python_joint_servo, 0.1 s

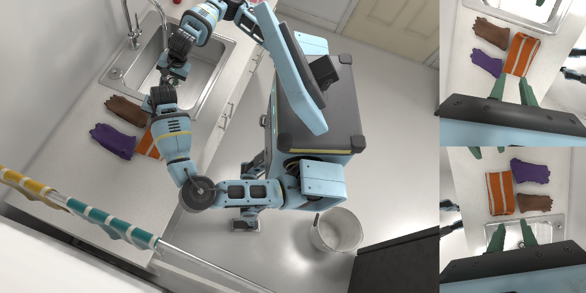R joints 107 42 -85 107 88 -83 -14, 477 -155 1169, 30 15 -94, 94 -19 27, 32. L joints 104 15 -83 86 88 -84 -32, 497 -13 1165, 23 -21 -95, -94 20 -27, 29. Torso joints 520. Base. Camera 314 567 2173, -5 -43 -90, -100 -5 7
right.servo_j([1.869, 0.729, -1.490, 1.864, 1.543, -1.457, -0.246])
right.gripper.move(0.032)
left.servo_j([1.821, 0.259, -1.449, 1.494, 1.540, -1.461, -0.553])
left.gripper.move(0.029)
torso.move(0.520)
base.move(0.000, 0.000, 0.000)

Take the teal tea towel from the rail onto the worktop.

right.servo_j([1.938, 0.741, -1.443, 1.817, 1.631, -1.532, -0.361])
left.servo_j([1.896, 0.232, -1.409, 1.480, 1.589, -1.525, -0.468])
left.gripper.move(0.034)
